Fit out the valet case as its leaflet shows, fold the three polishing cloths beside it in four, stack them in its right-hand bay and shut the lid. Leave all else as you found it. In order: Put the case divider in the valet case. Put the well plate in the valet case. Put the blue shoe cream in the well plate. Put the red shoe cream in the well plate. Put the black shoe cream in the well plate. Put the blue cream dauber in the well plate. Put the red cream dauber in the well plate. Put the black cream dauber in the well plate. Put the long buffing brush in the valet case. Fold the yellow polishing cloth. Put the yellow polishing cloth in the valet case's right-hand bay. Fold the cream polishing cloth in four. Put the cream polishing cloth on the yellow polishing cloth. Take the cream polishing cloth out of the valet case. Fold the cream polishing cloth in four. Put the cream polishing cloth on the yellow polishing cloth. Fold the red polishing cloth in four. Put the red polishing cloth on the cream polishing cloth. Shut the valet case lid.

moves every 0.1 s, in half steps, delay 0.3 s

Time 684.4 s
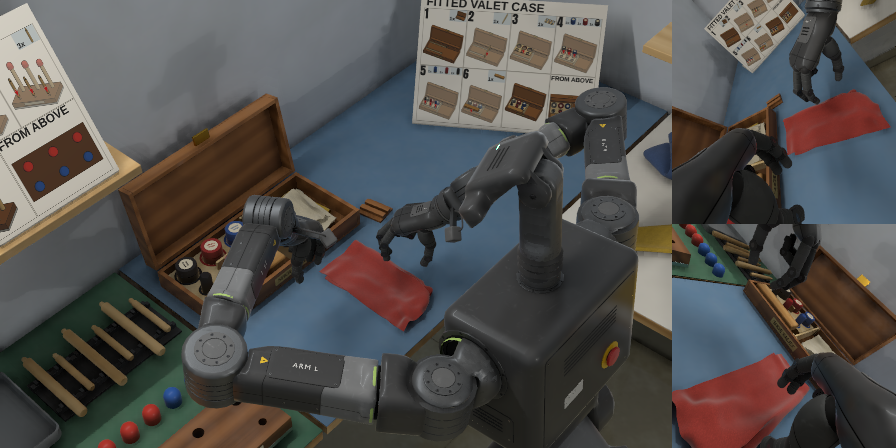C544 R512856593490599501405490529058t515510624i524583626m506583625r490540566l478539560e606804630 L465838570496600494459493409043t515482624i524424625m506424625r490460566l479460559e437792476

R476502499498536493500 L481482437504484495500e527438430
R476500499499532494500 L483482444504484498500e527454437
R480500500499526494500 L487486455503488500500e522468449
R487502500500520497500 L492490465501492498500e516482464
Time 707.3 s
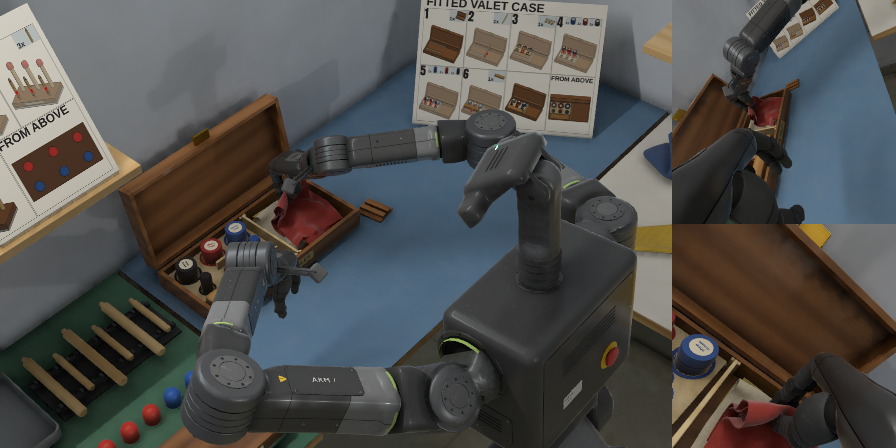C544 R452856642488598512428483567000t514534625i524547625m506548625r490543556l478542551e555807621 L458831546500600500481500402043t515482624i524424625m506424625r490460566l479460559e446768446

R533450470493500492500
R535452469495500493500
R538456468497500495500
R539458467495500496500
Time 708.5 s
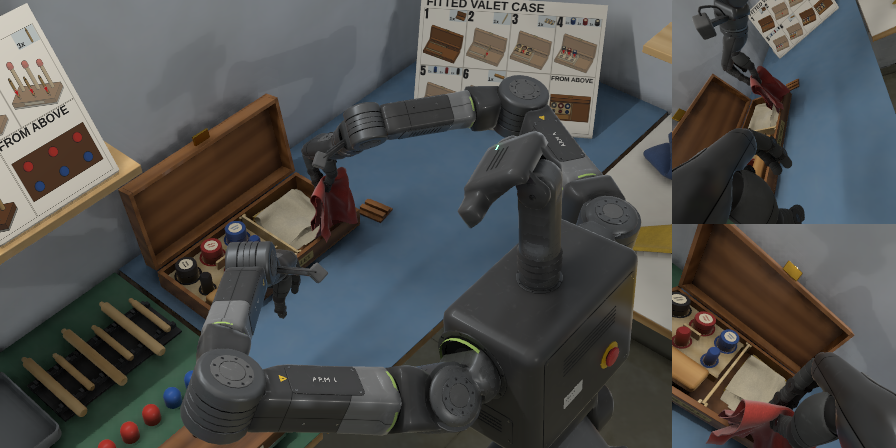C544 R474832621498600503427497568000t514534625i524547625m506548625r490543556l478542551e569793626 L458831546500600500481500402043t515482624i524424625m506424625r490460566l479460559e446768446

R546508455
R546514455
R546516455498500499500
R546516455e513500503
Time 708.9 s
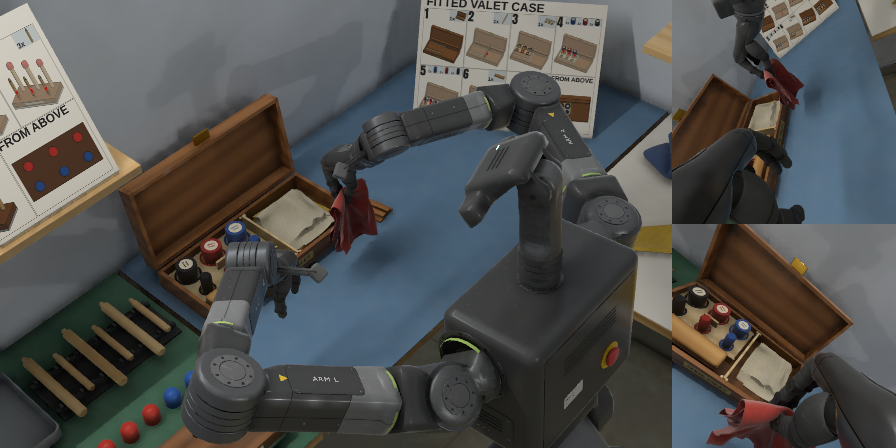C544 R483832611499600501427499568000t514534625i524547625m506548625r490543556l478542551e574792628 L458831546500600500481500402043t515482624i524424625m506424625r490460566l479460559e446767446

R545516456
R545516456
R539516460
R533512468
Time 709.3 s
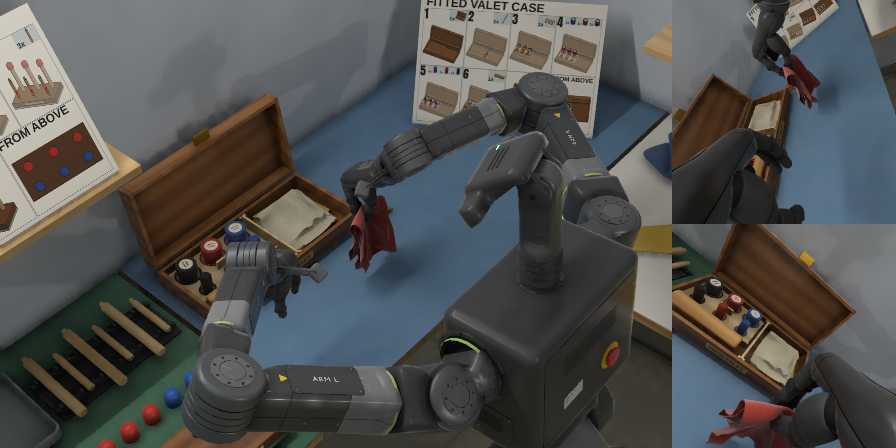C544 R493835602499600501427499568000t514534625i524547625m506548625r490543556l478542551e578793629 L458831546500600500481500402043t515482624i524424625m506424625r490460566l479460559e446768446

R526508477
R518506484
R510502490
hold
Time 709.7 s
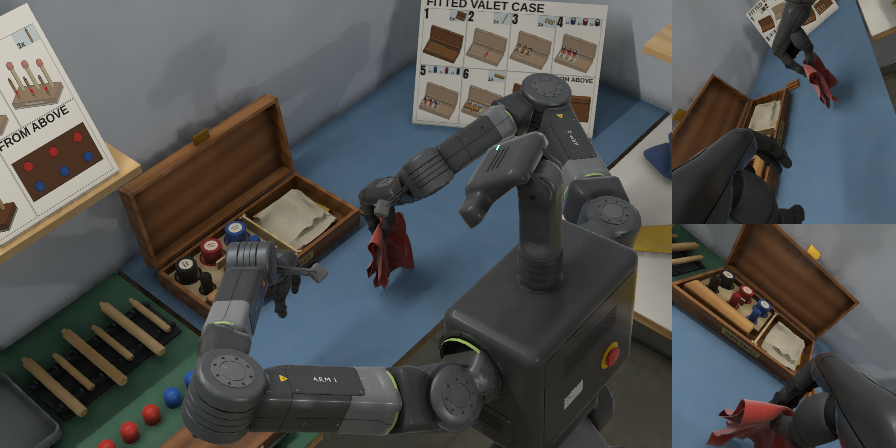C544 R500839594499600501427499568000t514534625i524547625m506548625r490543556l478542551e579794629 L458831546500600500481500402043t515482624i524424625m506424625r490460566l479460559e446768446

hold
hold
hold
R500504500
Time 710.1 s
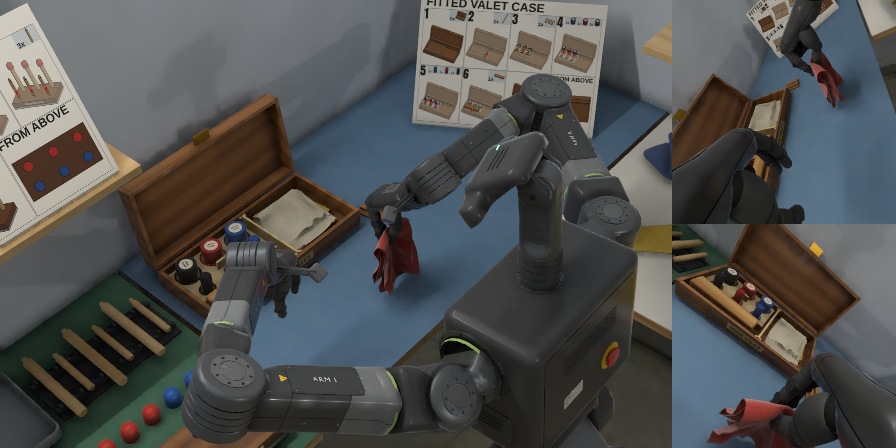C544 R503840592500600500427499568000t514534625i524547625m506548625r490543556l478542551e579795629 L458831546500600500481500402043t515482624i524424625m506424625r490460566l479460559e446768446

R498508503
R496514505
R494518508
R493522509
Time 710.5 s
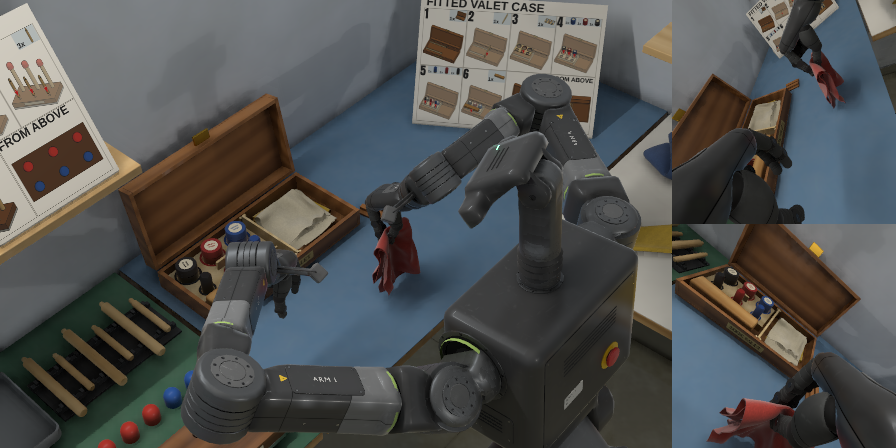C544 R503840592500600500427499568000t514534625i524547625m506548625r490543556l478542551e579795629 L458831546500600500481500402043t515482624i524424625m506424625r490460566l479460559e446768446

R490524510
R487522513e494506498
R487522513
R486518514
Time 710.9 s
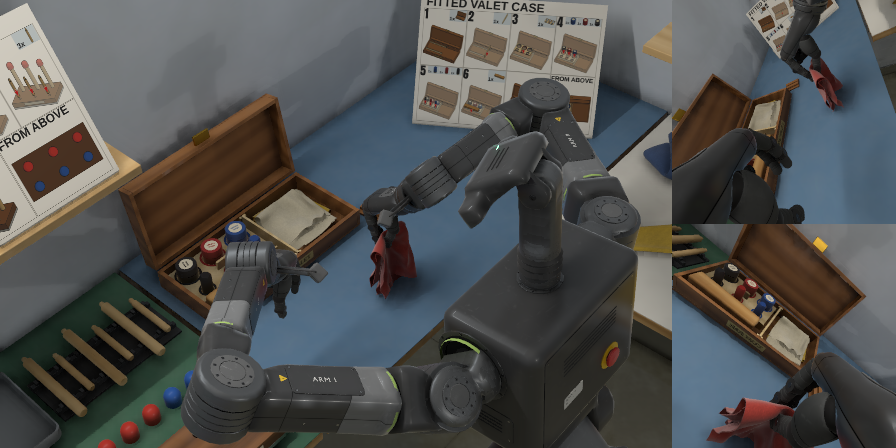C544 R501844593500600500427500568000t514534625i524547625m506548625r490543556l478542551e579798629 L458831546500600500481500402043t515482624i524424625m506424625r490460566l479460559e446768446

R486518514
R486516514
R486514514
R490510510
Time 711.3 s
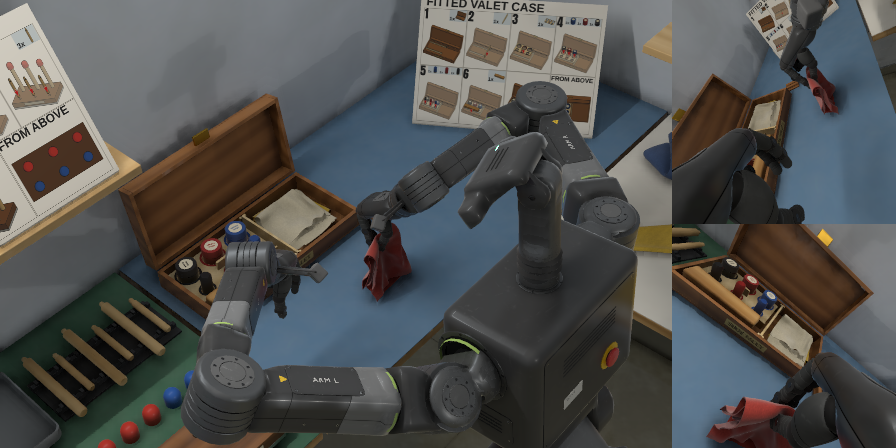C544 R498849596500600500427500568000t514534625i524547625m506548625r490543556l478542551e578799629 L458831546500600500481500402043t515482624i524424625m506424625r490460566l479460559e446768446

R495508506
R498504503
hold
hold
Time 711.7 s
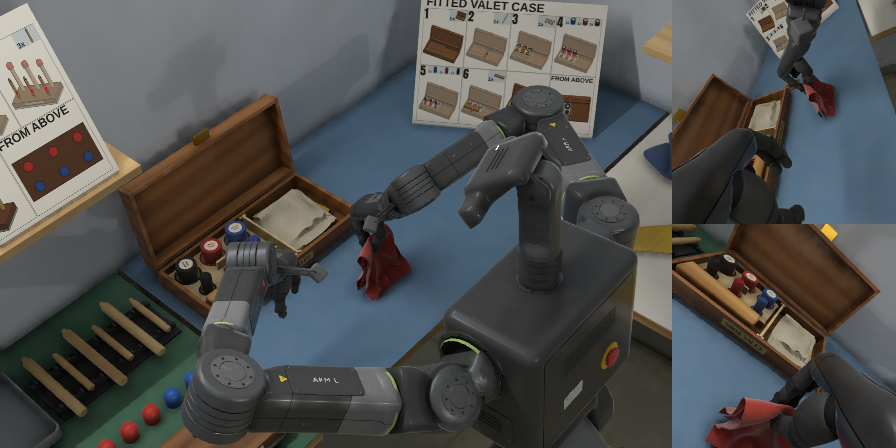C544 R495852599500600500427500568000t514534625i524547625m506548625r490543556l478542551e578801629 L458831546500600500481500402043t515482624i524424625m506424625r490460566l479460559e446768446

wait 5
R503500500
R503506500
R505512497
R507514495
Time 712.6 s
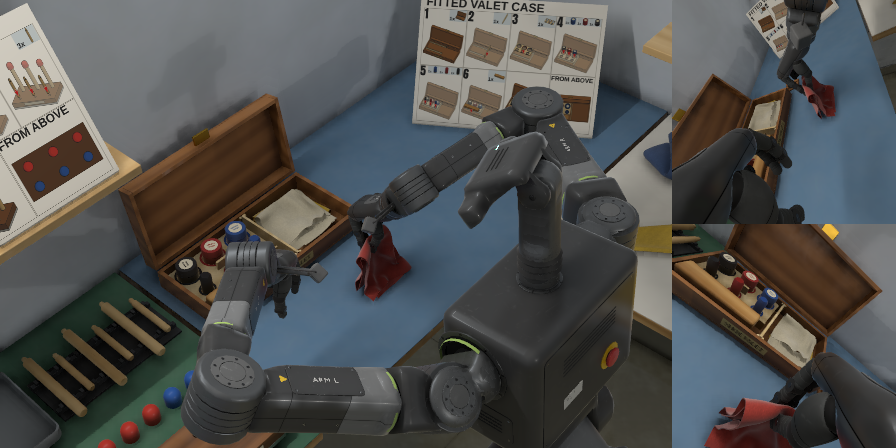C544 R494853600500600500427500568000t514534625i524547625m506548625r490543556l478542551e577802629 L458831546500600500481500402043t515482624i524424625m506424625r490460566l479460559e446768446

R511514493
R514514488
R517512485
R517510485
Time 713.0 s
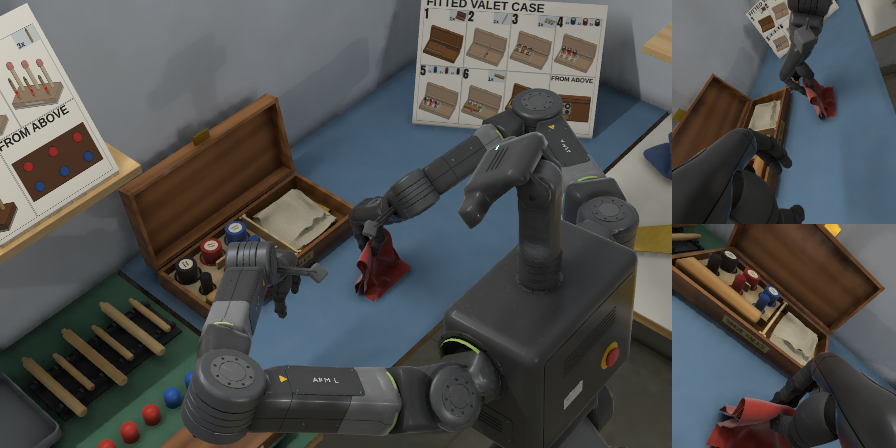C544 R495855599500600500427500568000t514534625i524547625m506548625r490543556l478542551e578803629 L458831546500600500481500402043t515482624i524424625m506424625r490460566l479460559e446768446

R516510487
R514510488
R510508490
R509504492
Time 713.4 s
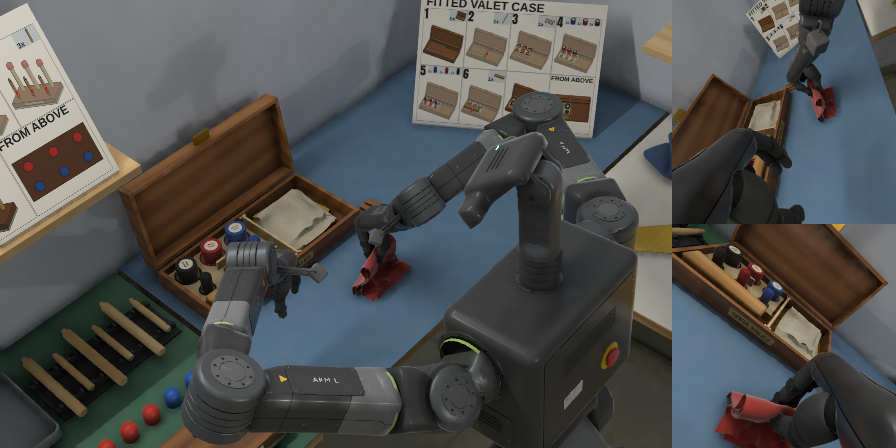C544 R497858597500600501427499568000t514534625i524547625m506548625r490543556l478542551e578805629 L458831546500600500481500402043t515482624i524424625m506424625r490460566l479460559e446768446

hold
hold
hold
hold
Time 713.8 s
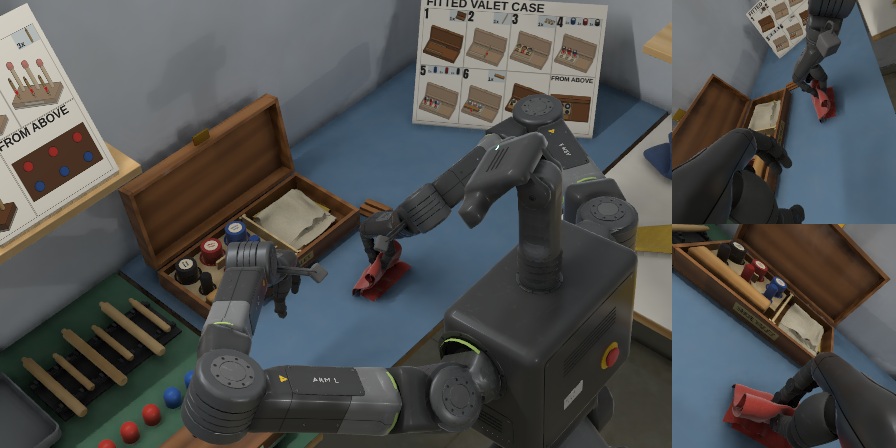C544 R499860595500600500427499568000t514534625i524547625m506548625r490543556l478542551e579807629 L458831546500600500481500402043t515482624i524424625m506424625r490460566l479460559e446768446

R499490502e500490500
R496478505502500501500e496480499
R493466509503500502500
R491460511505500504500
R486446517507500508500
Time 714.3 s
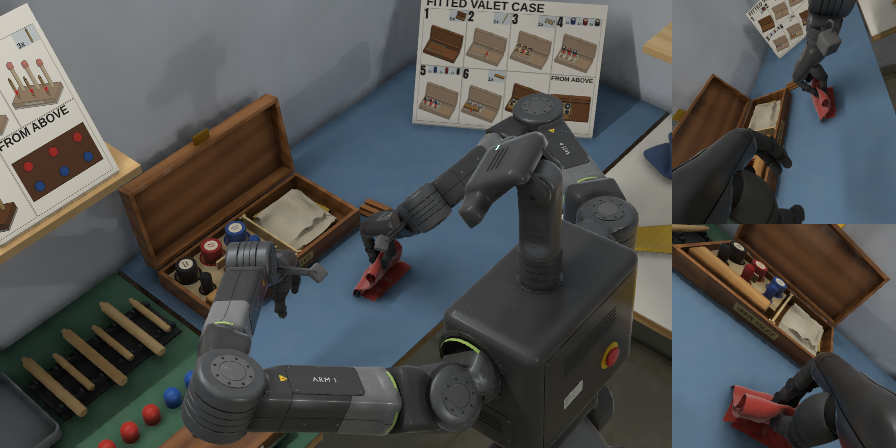C544 R499859595500600501427499568000t514534625i524547625m506548625r490543556l478542551e579806629 L458831546500600500481500402043t515482624i524424625m506424625r490460566l479460559e446768446

R480440522508500509500
R476438527508500509500
R473440527510500510500
R472442529510500510500
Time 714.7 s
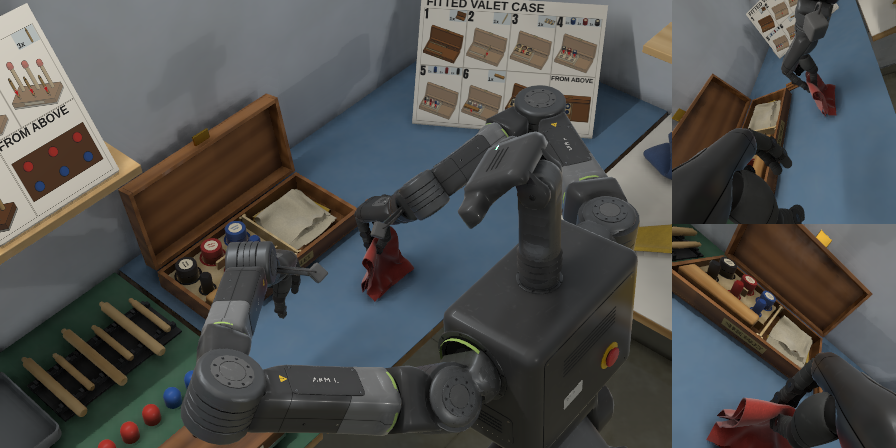C544 R496850598496600505427494568000t514534625i524547625m506548625r490543556l478542551e579801629 L458831546500600500481500402043t515482624i524424625m506424625r490460566l479460559e446768446

R471446531510500510500e498474499
R468454534510500513500
R465462538510500513500
R459472542511500511500
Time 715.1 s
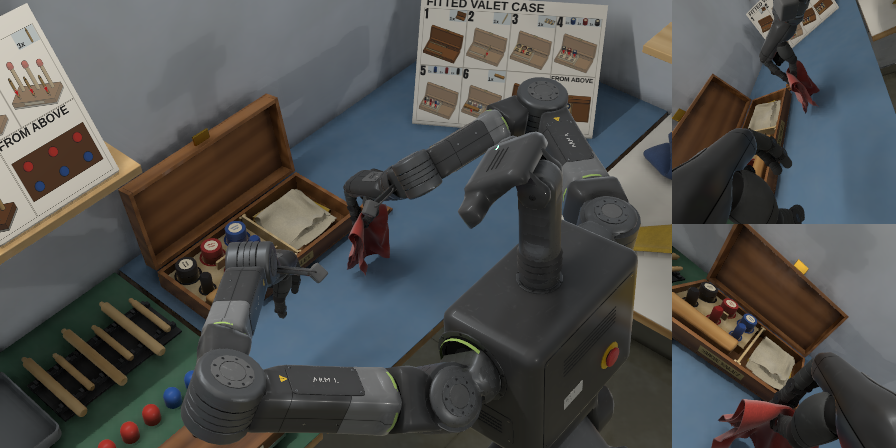C544 R490838605489599511427485567000t514534625i524547625m506548625r490543556l478542551e578797629 L458831546500600500481500402043t515482624i524424625m506424625r490460566l479460559e446768446

R456480547511500511500
R455486548511500511500e491500498
R455488548510500513500
R455486548510500513500
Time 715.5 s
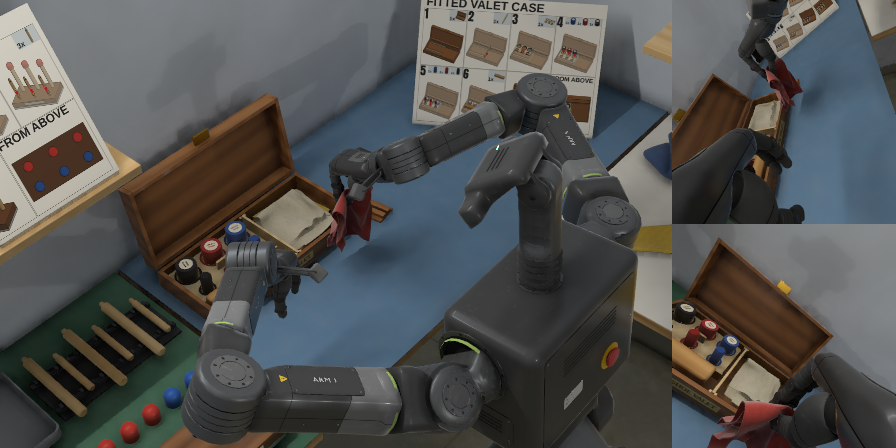C544 R481831613481596518429474565000t514534625i524547625m506548625r490543556l478542551e577794629 L458831546500600500481500402043t515482624i524424625m506424625r490460566l479460559e446768446

R455490548511500511500
R453490547511500511500
R453494547510500513500e477508494
R453498547510500513500e477508494
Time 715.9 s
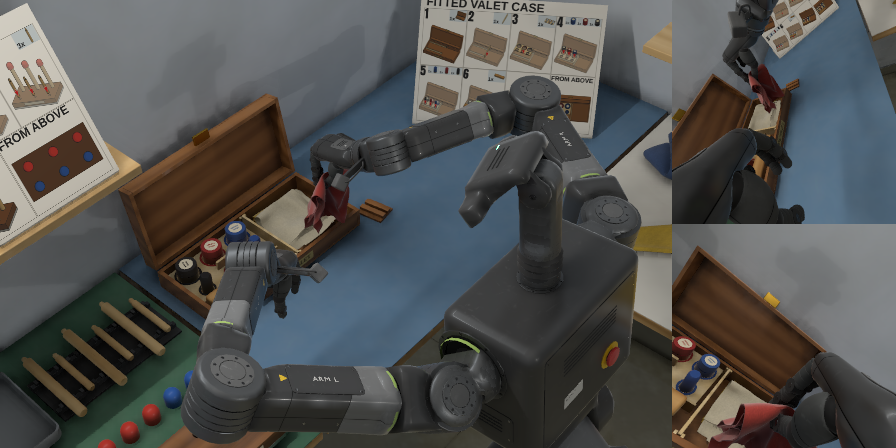C544 R471829624474593525432464563000t514534625i524547625m506548625r490543556l478542551e575795628 L458831546500600500481500402043t515482624i524424625m506424625r490460566l479460559e446767446

R453500547511500511500e475512493
R451504546511500511500e472518491
R453506544510500513500e470518489
R458506541509500512500
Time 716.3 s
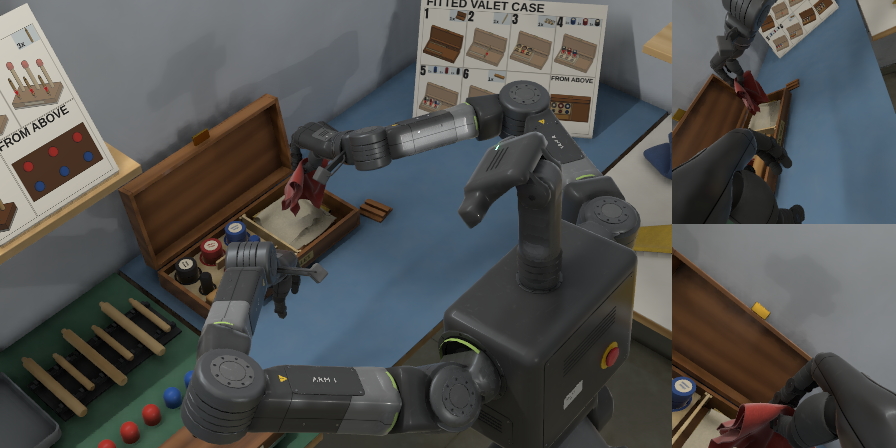C544 R460828634467589532435454560000t514534625i524547625m506548625r490543556l478542551e570797627 L458831546500600500481500402043t515482624i524424625m506424625r490460566l479460559e446768446

R467504532508500509500
R475500526
R484500518503500505500
hold
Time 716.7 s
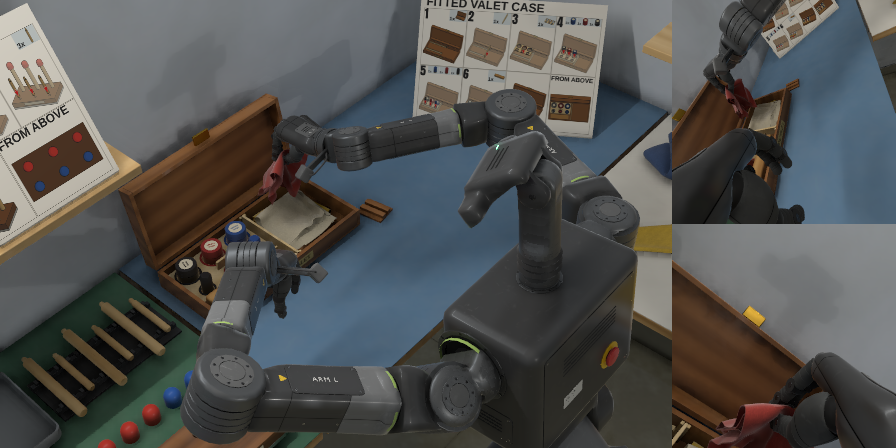C544 R450829643460584537438446557000t514535625i524547625m506548625r490543556l478542551e564800625 L458831546500600500481500402043t515482624i524424625m506424625r490460566l479460559e446767446

R500498503
R501496498502500501500
hold
hold
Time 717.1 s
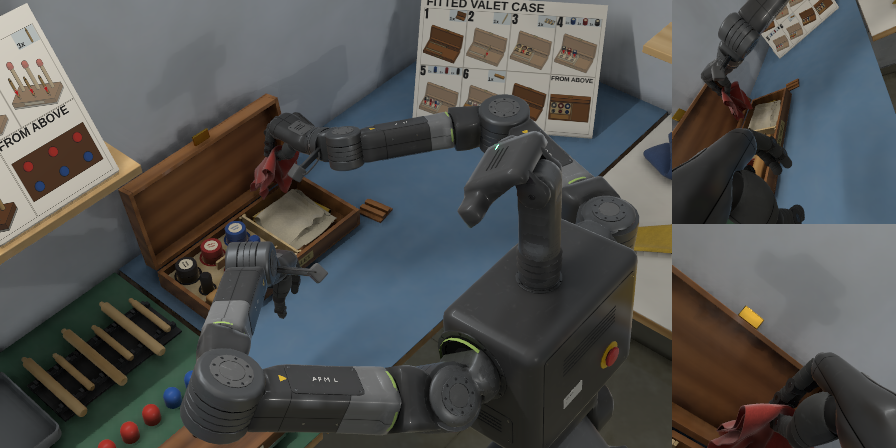C544 R447830646458582539440443556000t514535625i524547625m506548625r490543556l478542551e561802624 L458831546500600500481500402043t515482624i524424625m506424625r490460566l479460559e446767446

R503498500
hold
hold
hold
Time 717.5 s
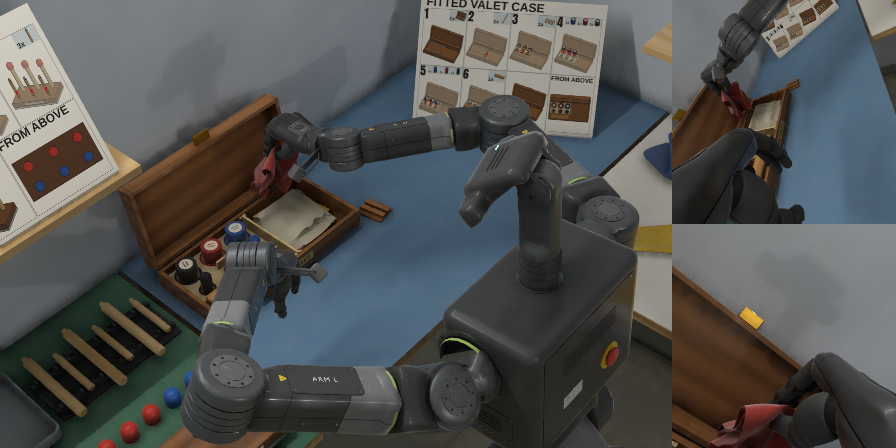C544 R447830646458582540440442555000t514535625i524547625m506548625r490543556l478542551e561802624 L458831546500600500481500402043t515482624i524424625m506424625r490460566l479460559e446767446

hold
hold
hold
hold
